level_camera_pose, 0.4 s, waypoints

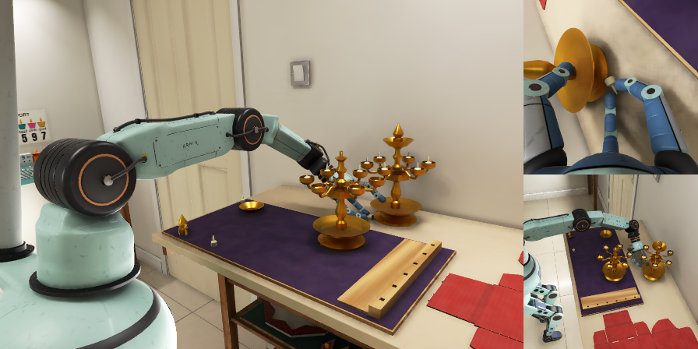R 294 398 1012, 63 67 -39, -57 75 34, 49, tips 0 -66 147, 14 8 147, -14 8 147. Base. Camera 418, -1 25 97, 100 6 0
R573600503563567461443575534049t500500500i500500500m500500500 B500500500

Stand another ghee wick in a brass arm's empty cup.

R574600503564566460444575535048t500501500i498499499m502499500 B499500500
